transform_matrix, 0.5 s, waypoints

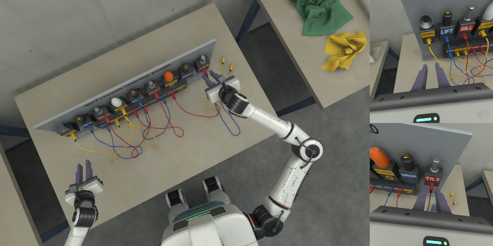R 677 -242 241, 70 9 -71, 13 -99 -1, 26. L 488 381 239, 70 9 -70, 13 -99 0, 26. Base. Camera 398 -32 1284, 11 -4 -99, -34 -94 0
right matrix: 0.702 0.128 0.701 0.677 0.086 -0.992 0.095 -0.242 0.707 -0.006 -0.707 0.241; gripper: 0.026
left matrix: 0.699 0.129 0.704 0.488 0.092 -0.992 0.091 0.381 0.710 0.001 -0.705 0.239; gripper: 0.026
base: 0.000 0.000 0.000

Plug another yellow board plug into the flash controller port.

right matrix: 0.711 -0.038 0.702 0.594 -0.028 -0.999 -0.026 -0.291 0.703 -0.001 -0.711 0.231
left matrix: 0.698 0.129 0.704 0.488 0.092 -0.992 0.091 0.381 0.710 0.001 -0.704 0.239
